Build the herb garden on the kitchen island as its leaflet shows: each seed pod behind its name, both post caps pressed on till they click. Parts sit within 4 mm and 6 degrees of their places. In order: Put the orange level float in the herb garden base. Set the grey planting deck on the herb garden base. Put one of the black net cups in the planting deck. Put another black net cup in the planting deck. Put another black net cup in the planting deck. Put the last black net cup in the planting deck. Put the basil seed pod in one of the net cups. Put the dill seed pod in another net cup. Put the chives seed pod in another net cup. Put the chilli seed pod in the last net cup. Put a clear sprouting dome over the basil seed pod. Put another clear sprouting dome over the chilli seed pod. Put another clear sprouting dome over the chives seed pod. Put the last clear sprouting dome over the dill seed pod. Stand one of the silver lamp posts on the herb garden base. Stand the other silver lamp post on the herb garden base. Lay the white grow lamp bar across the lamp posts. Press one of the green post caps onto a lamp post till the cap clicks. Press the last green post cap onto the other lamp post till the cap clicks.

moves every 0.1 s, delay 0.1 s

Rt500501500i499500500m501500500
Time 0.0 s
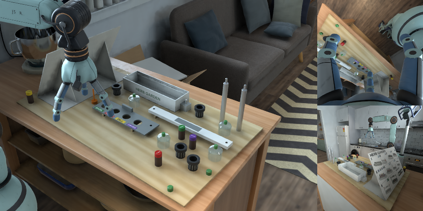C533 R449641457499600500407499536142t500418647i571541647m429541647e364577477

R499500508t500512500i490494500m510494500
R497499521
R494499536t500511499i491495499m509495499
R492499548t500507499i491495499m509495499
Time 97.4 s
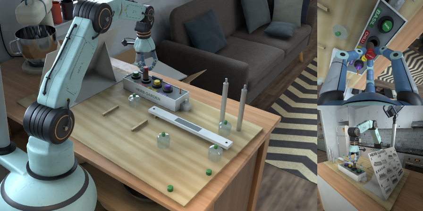C533 R484692617501600500564500576021t500482646i516509647m484509646e445606542

Rt500505498i493496496m506497497
hold
hold
hold
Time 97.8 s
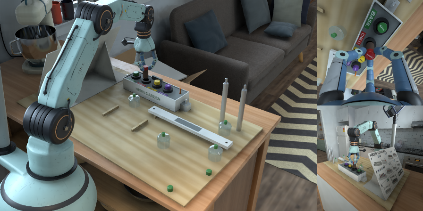C533 R484692618501600500564499576022t500481646i516509646m484509646e445607543

R501504499
R502509499
R502512499
R501513500
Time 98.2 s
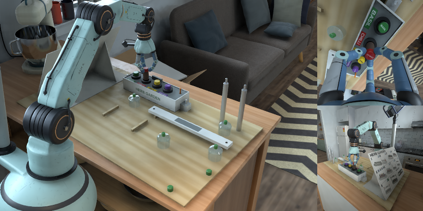C533 R484696618501600500564499577022t500481646i516509646m484509646e446608543

R500518500
R500522500
R500519500
R500512500
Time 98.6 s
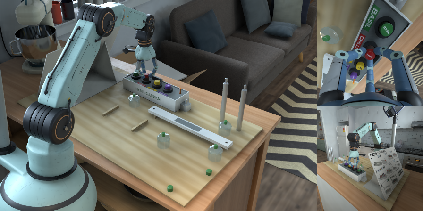C533 R484704618501600500564499577022t500481646i516509646m484509646e447610545

R500506500
hold
hold
R500500500499500500500t500504498i495497498m504497498
Rt500501499i498499499m501499499
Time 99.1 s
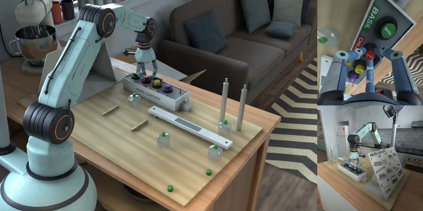C533 R484705618501600500564499577022t500481646i516509646m484509646e447611545

Rt500499500i501501500m499501500
Rt500497500i503502500m498502500
Rt500496500i504502500m497502500
hold
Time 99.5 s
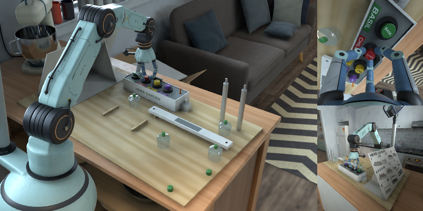C533 R484705618501600499564500577027t500478646i518511646m481511646e447611545

Ri502501500
hold
R500499499
R498490496t500502500i496498499m504498499
R495482489t500502501i498499501m502499501
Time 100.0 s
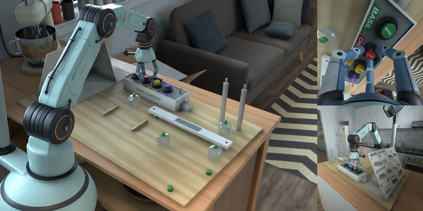C533 R484704618501600499564500577031t500476646i520512646m480512646e447609544

R488486472t500502500i497498499m503498499
R482497458t500499501i501501501m499501501
R478505451500500501500t500501500i501500500m500500501
R478510452
